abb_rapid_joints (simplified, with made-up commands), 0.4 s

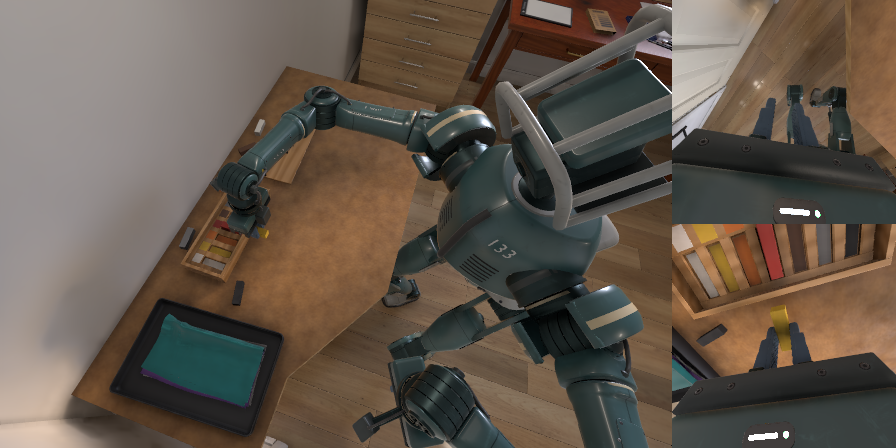R joints 87 42 -81 84 -93 98 -98, 526 -236 82, -1 -1 -100, -63 -77 1, 18. L joints 115 58 -94 121 -69 98 -126, 360 222 182, 0 0 -100, -18 -98 0, 24. Torso joints 291. Base. Camera 491 174 808, -20 -44 -88, -94 33 5
T_ROB_R: MoveAbsJ [86.7,41.6,-80.7,84.3,-92.9,97.6,-98.4], v10, fine, tool0;
T_ROB_R: g_MoveTo 17.5;
T_ROB_L: MoveAbsJ [115.2,57.9,-94.2,121.2,-69.5,97.8,-125.8], v10, fine, tool0;
T_ROB_L: g_MoveTo 24.4;
Set_torso [291.2];
Set_base [0.0,0.0,0.0];

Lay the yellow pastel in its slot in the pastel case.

T_ROB_R: MoveAbsJ [88.4,28.6,-81.7,59.7,-95.4,96.3,-110.6], v300, fine, tool0;
T_ROB_R: g_MoveTo 15.6;
Set_base [0.2,0.2,0.0];
